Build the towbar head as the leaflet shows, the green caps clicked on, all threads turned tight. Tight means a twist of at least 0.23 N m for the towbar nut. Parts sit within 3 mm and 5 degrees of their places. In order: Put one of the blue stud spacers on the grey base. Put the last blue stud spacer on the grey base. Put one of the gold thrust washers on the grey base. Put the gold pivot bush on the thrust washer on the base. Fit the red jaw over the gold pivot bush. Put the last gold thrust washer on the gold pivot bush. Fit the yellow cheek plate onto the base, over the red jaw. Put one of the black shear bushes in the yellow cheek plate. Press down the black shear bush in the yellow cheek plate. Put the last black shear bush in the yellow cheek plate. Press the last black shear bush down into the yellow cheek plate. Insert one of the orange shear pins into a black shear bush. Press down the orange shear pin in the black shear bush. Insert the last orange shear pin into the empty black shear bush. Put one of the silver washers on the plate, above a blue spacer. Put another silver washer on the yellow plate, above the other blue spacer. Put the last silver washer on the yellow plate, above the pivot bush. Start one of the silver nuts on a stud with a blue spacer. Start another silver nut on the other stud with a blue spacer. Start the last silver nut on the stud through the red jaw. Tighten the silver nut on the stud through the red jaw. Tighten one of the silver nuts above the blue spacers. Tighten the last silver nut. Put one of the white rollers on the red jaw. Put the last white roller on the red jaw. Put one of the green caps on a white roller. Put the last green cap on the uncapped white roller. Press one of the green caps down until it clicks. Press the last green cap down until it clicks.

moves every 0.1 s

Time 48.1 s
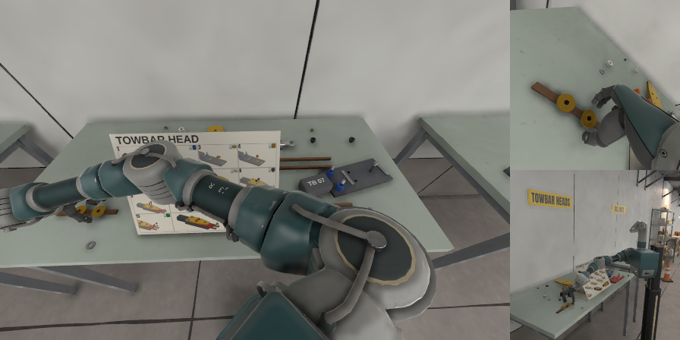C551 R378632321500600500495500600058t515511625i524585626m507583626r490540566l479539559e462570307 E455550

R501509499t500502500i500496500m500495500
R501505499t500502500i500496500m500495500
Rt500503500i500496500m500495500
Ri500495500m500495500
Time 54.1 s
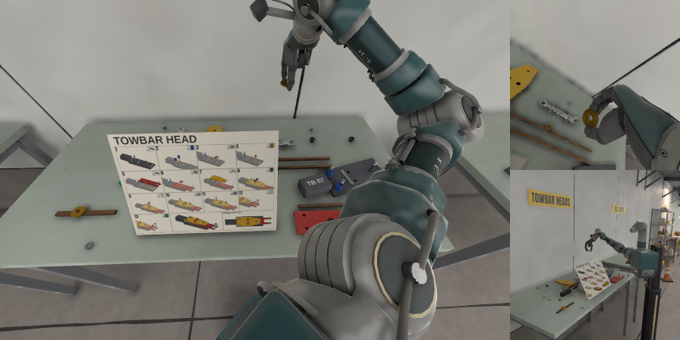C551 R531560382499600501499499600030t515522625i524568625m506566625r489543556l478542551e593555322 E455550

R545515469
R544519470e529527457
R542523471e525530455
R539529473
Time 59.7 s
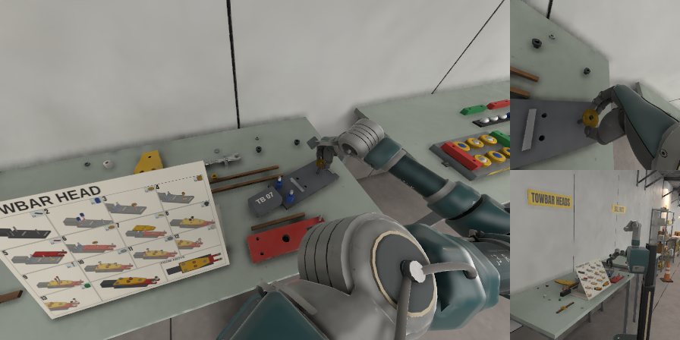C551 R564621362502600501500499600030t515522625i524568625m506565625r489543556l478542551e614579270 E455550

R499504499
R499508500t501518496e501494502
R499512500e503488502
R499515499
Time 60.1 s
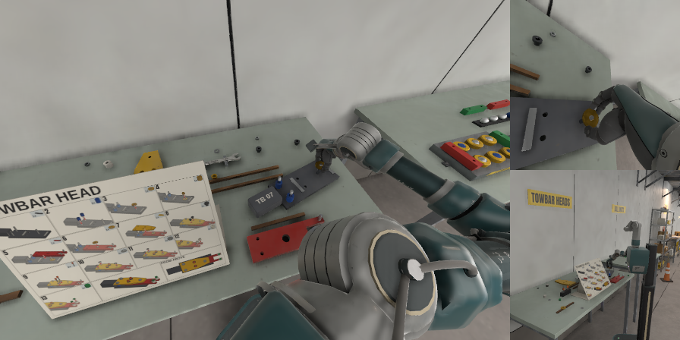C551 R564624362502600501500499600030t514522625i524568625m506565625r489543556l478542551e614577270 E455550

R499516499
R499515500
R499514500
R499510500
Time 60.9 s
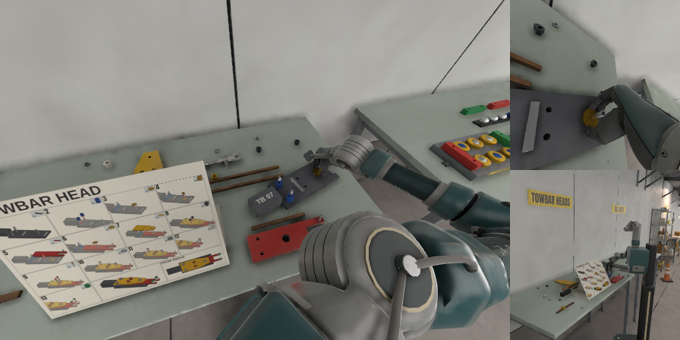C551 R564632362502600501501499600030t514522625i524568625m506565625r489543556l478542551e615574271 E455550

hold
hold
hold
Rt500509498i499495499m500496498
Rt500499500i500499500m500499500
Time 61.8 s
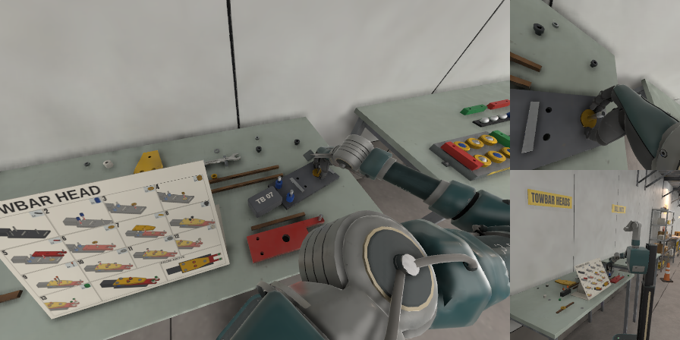C551 R564632362502600501500499600035t514519625i524571625m506568625r489543556l478542551e615573271 E455550

Rt500493500i500508500m500510500r500500503l501498502
Rt500495500i500508500m500510500r500499504l500499502
Rt501497500m500508500r500498507l501498505
Rl500499503
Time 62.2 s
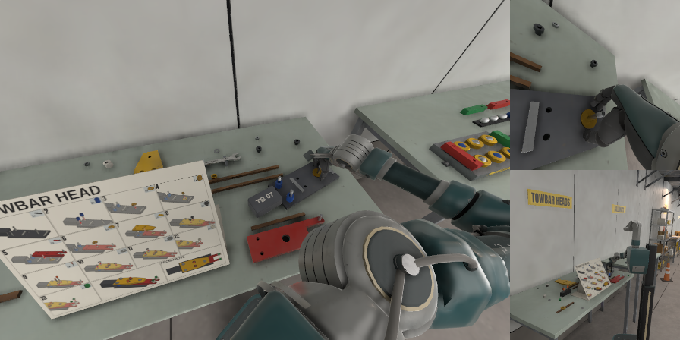C551 R564632362502600501500499600049t515514625i524579625m506578625r490541561l478540555e615573271 E455550

Rr500500504l501498503
Rr500500502l501499503
R496492501500501499500r500500502
R490480505500504500500r500500502
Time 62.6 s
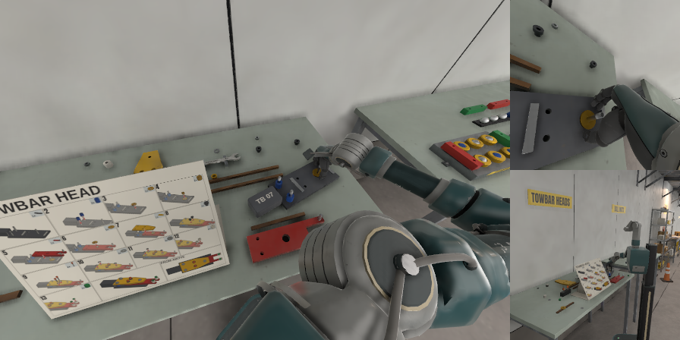C551 R563630362502600501502499600050t515514625i524579625m506579625r490541565l479539558e615573272 E455550

R479477513500507500500l500500501
R465485523500511500500r500499501l500500501e489499553
R454493531500513500500e481498569
R451497534500514500500
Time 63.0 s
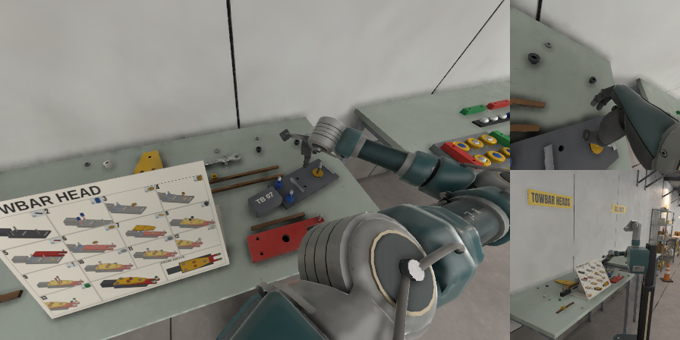C551 R548625372501600501518499598050t515514625i524579625m506579625r490540566l479538559e611572291 E455550

R451498532501514499500
R451499529501514499500
R449498525501514500500
R447498520500514501500
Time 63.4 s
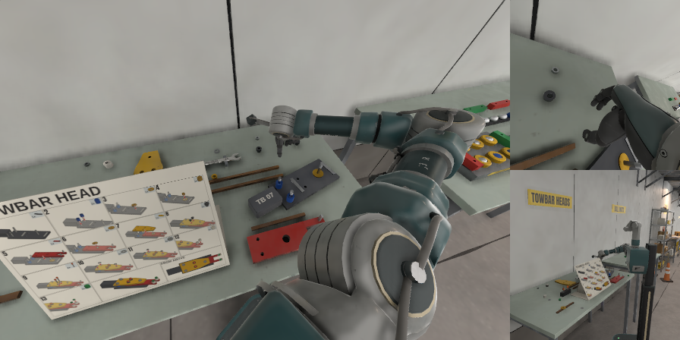C551 R528624384502600500538499593050t515514625i524579625m506579625r490540566l479539559e594560321 E455550

R445498512500514501500e443475550
R444498503500514500500e441483542
R444498493501514500500e441488534
R445498484501514501500e442489527
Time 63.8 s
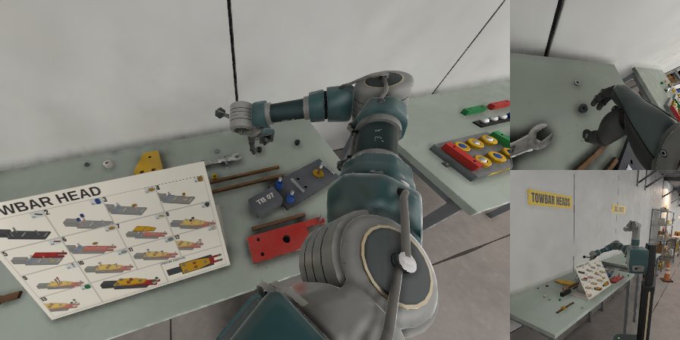C551 R505624384502600500556499583050t515514625i524579625m506579625r490540566l479539559e570552339 E455550

R448497476501514501500e444492521
R452497468500514501500e448493515
R455498464500514501500e448493511
R457498463500514500500e449497508
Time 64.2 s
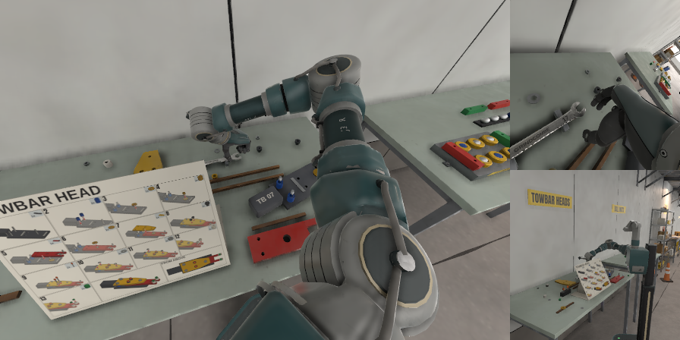C551 R485623371500600500572500570050t515514625i524579625m506579625r490540566l479539559e547548346 E455550

R457498463500514500500e449500505
R458501463500514500500e449504502
R465505468500512501500e456505499
R476513477500509501500e468508498
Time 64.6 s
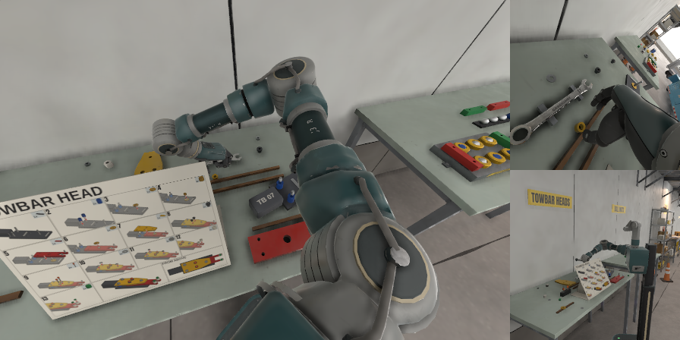C551 R469625358500600500584500555050t515514625i524579625m506579625r490540566l479539559e526549347 E455550

R488514487500506501500e483510499
R496508495
hold
R500500499
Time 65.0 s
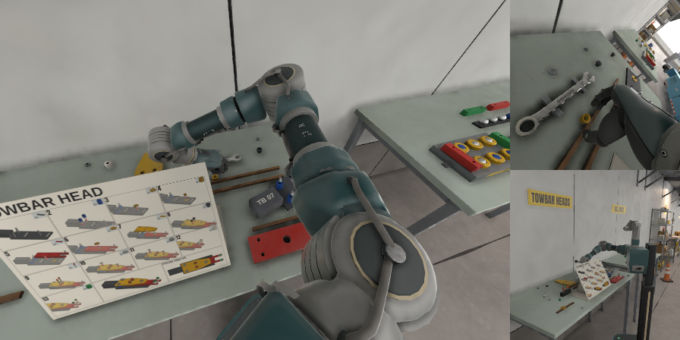C551 R467629356500600500586500552050t515514625i524579625m506579625r490540566l479539559e521552347 E455550

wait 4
R501499498
hold
hold
hold
R499505501t500505500i500495500m500495500
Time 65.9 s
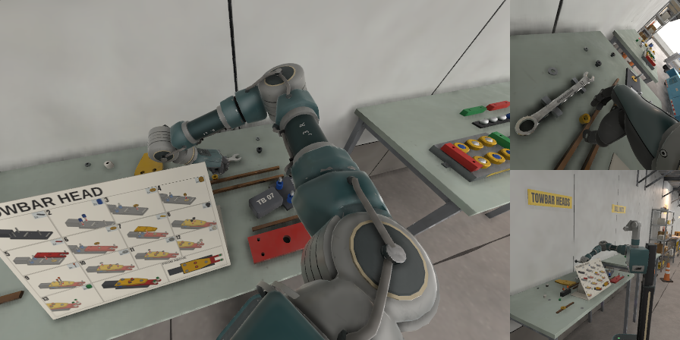C551 R467629356500600500586500552050t515514625i524579625m506579625r490540566l479539559e522552347 E455550

R499510502500501500500
R499511502t500505500i500495500m500495500
R500509500t500505500i500495500m500495500
R500507498t500505500i500495500m500495500
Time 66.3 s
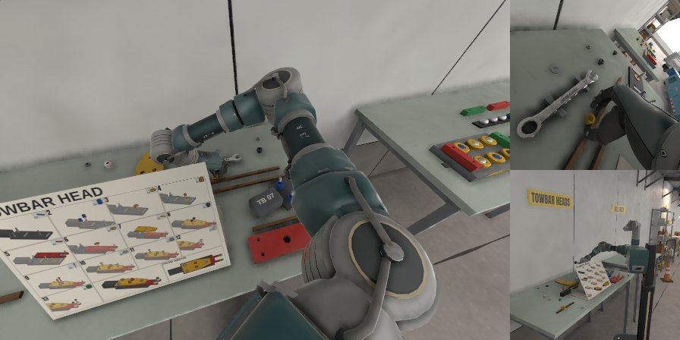C551 R467633357500600500586500551038t515520625i524573625m506573625r490540566l479539559e521554347 E455550

R500506498t500505500i500495500m500495500
R500506499t500505500i500495500m500495500
R501507499500500499500t500505500i500495500m500495500
Rt500505500i500495500m500495500
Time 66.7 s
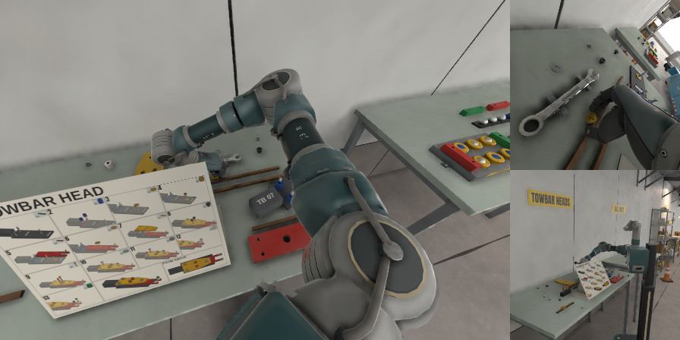C551 R466633357499600500586501551028t514523625i524567626m506566625r490540566l479539559e520555348 E455550

Rt501506500i500494500m500495500
Rt501506500i500494500m500495500
Rt501507500i500494500m500495500
Rt501508500i500494500m500495500
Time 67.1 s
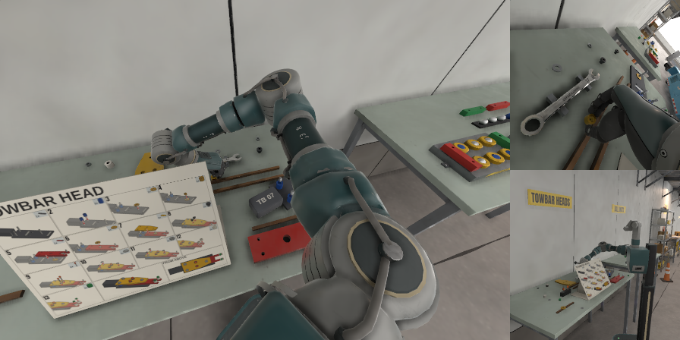C551 R466633357498600499586502551021t514524625i524560626m506561625r490540566l479539559e520555348 E455550

Rt501509499i500494500m500495500
Rt501510499i500494500m500495500
Rt502511499i500494500m500495500
Rt501506499i500505499m500505499
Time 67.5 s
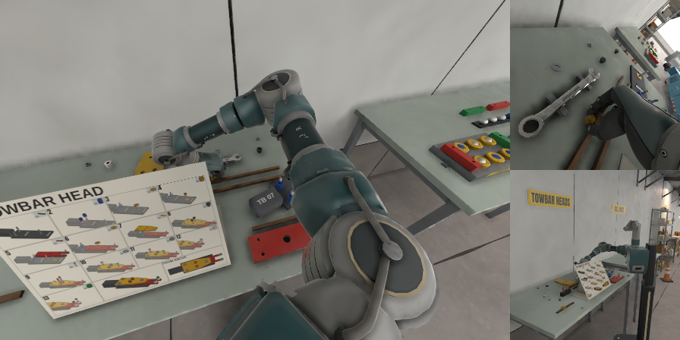C551 R466635357499600499586501551014t515527626i524555627m506557627r490540566l479539559e520555347 E455550

R501497497t501501498i500517499m500512498
R501493497t501498498i500520498m500516498
R500492498t500495498i499515497m501513498
R500495499t500496500i499503499m500503500
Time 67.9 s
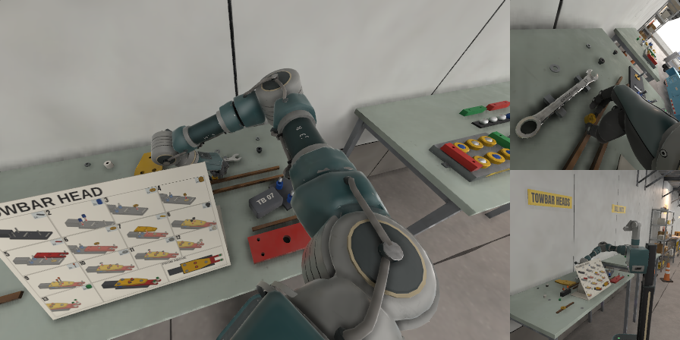C551 R467633357500600500586500551031t515526624i524572625m506572624r490540566l479539559e520554347 E455550

R500496499i499497501m500498501
R499495499
R495495498500502500500i500497501m500498501
R492497498500504500500
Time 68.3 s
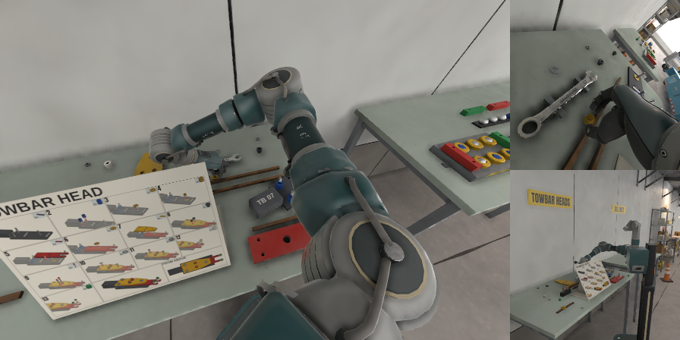C551 R466631357500600500587500550030t515525624i523570626m506570625r490540566l479539559e520554347 E455550

R494499498500504500500m500499500
R498500499
hold
hold
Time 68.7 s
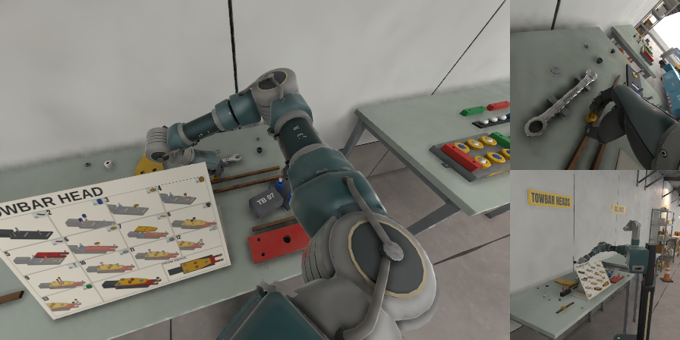C551 R464631357500600500588500547029t515524624i523569626m506569625r490540566l479539559e518554347 E455550

hold
hold
R504500499
R507500500
R506502500
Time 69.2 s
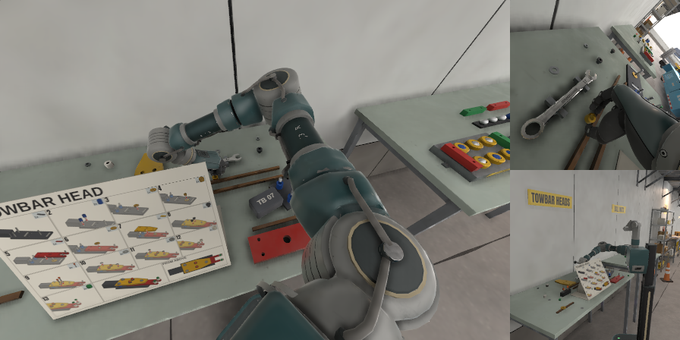C551 R466632357500600500588500547029t515524624i523569626m506569625r490540566l479539559e520554347 E455550

R502504499
R500507498
R499507499
R500506499
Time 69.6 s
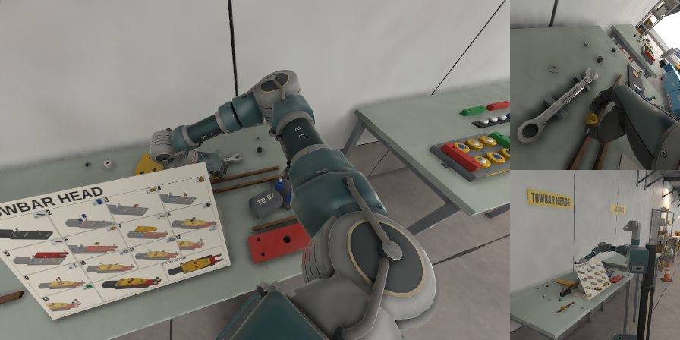C551 R466634357500600500588500547029t515524624i523569626m506569625r490540566l479539559e520555347 E455550

R500504499
hold
R500500498
hold
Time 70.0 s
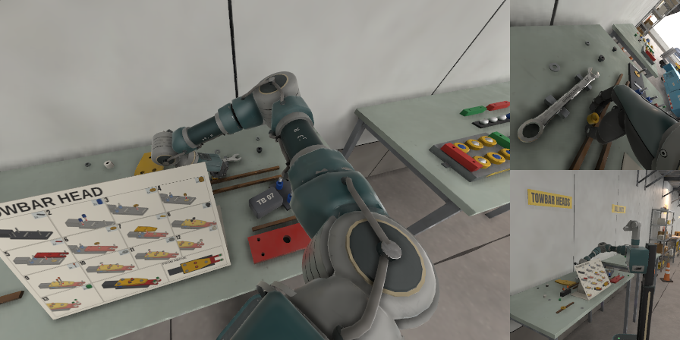C551 R466635357500600500588500547029t515524624i523569626m506569625r490540566l479539559e519556347 E455550

hold
Rt500502500i500496500m500497500
Rt500504500i500494500m500495500
Ri500494500m500495500
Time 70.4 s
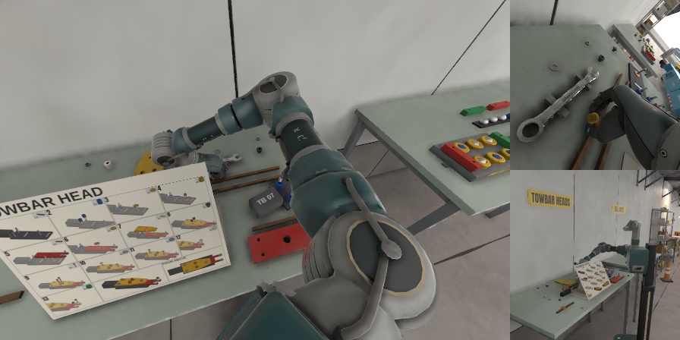C551 R466635357500600500588500547023t515527624i523565626m506566625r490540566l479539559e519556347 E455550

Rt500504500i500494500m500495500
Rt500503500i500494500m500495500
Rt500503501i500494500m500495500
Rt500503501i500494500m500494500
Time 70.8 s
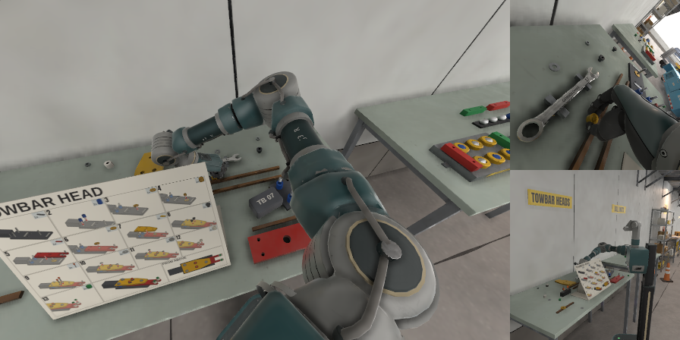C551 R466635357500600500588500547015t515529625i524558626m506561626r490540566l479539559e519556347 E455550

Rt500499500i500493500m500500499
Rt500506498i500497498m500497498
Rt501515495i499495497m500494497r500501498l500501499
Rt502522493i498493496m500491497r500500497l501500497
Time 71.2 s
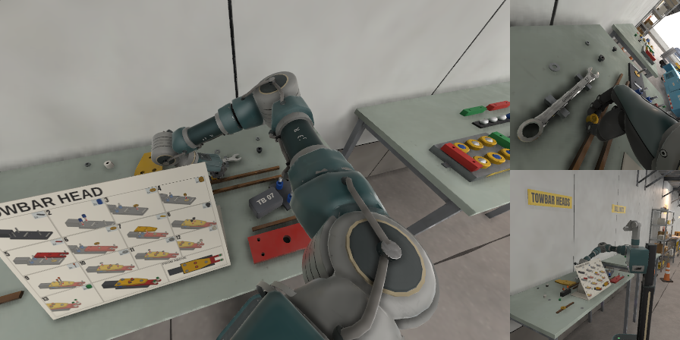C551 R466635357500600500588500547012t515531624i524556625m506560625r490540565l478539558e519556347 E455550

Rt501517495i498494497m499493497l501501497
Ri498493498m499492497r500500497
Rt501515496r500500497l501501498
Rl500500498
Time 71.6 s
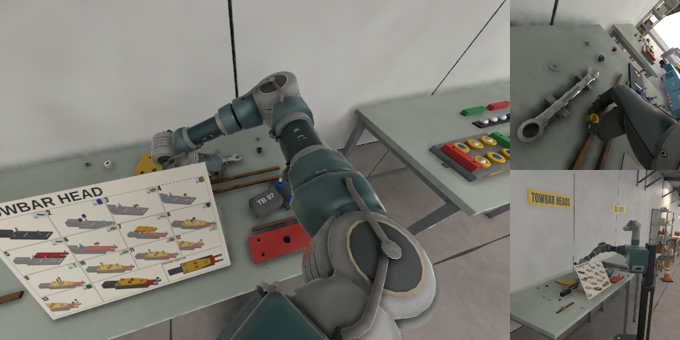C551 R466635357500600500588500547012t516531624i524557626m506560625r490540561l479540555e519556347 E455550

Rr500500497l500500498
hold
Ri499492497r500501497l500501498
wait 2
R500498499i498493497r500501498l500501499
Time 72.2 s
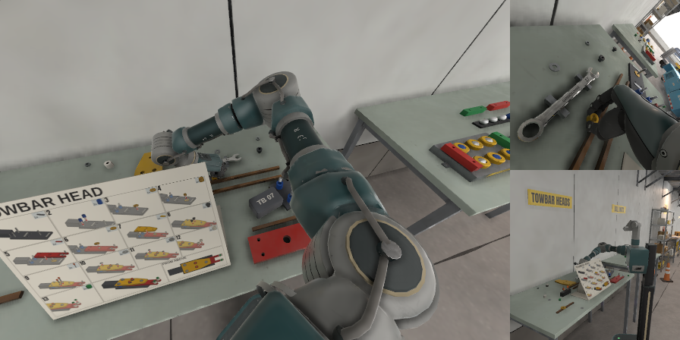C551 R466635357500600500588500547011t516532624i524556625m506561625r490541558l478541552e519556347 E455550

R500494499
R501482499
R504471500501502500500e505481500
R519469504500507500500m500491496r500502499e515473500
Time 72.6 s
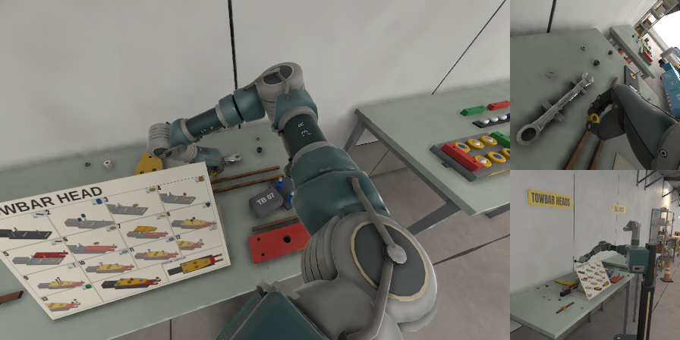C551 R468626357500600500589500545011t516532624i524555625m506561626r490542556l478541551e521551347 E455550

R535473509500511500500e530479501
R546479512500513500500t501516495e542490501
R549485513500513499500t501515495
R548487513500514499500
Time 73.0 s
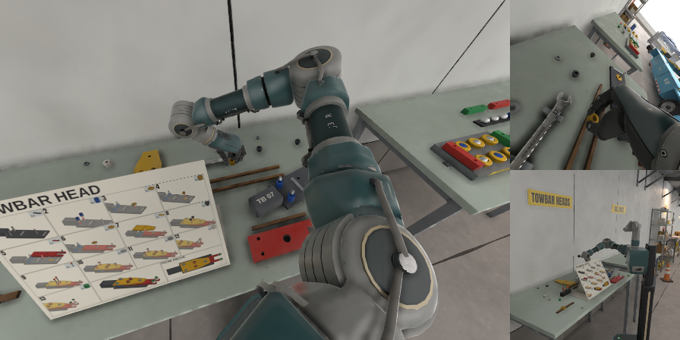C551 R487618363500600500596500528011t516532624i524555625m506561625r490543556l478541551e536544347 E455550

R547487512500514499500
R548488512500513499500
R546489511500512500500
R539490509500511500500i498494498
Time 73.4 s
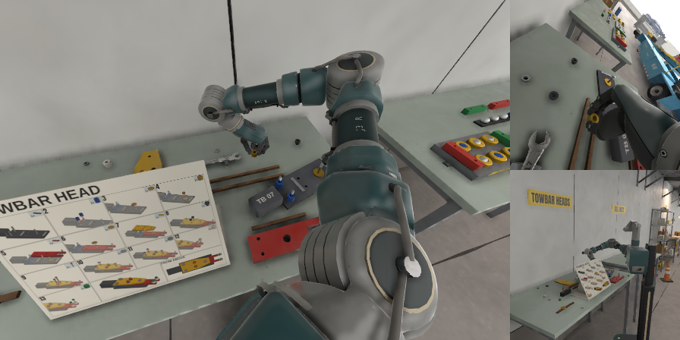C551 R506613369499600499600501509011t516532624i524556625m506561625r490543556l478541551e554545344 E455550

R529492507501508499500
R515495503501504499500
R505498500
hold
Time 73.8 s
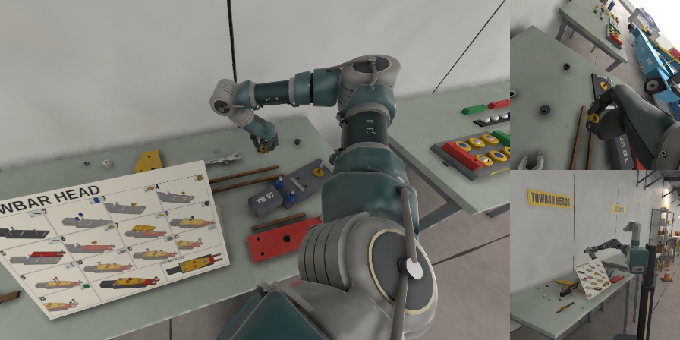C551 R512612370500600500600500504011t516532624i523556625m506561625r490543556l478541551e561546342 E455550

hold
Re499497500
R500496499e499494500
R499491499e500491500
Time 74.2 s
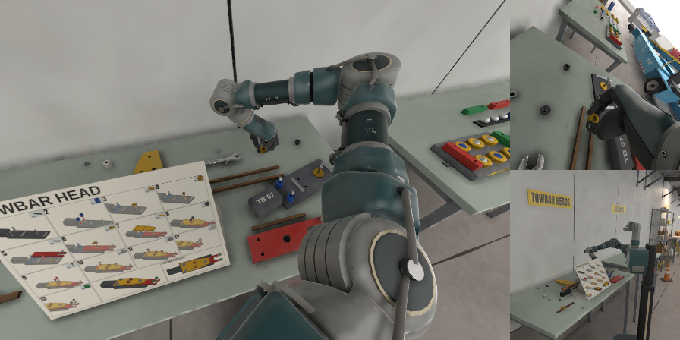C551 R512612371500600500600500504011t516532624i523556625m506561625r490543556l478541551e561546342 E455550

R500486498e501487500
R500481498e500483500
R500477498e501482500
R500475498e501480500
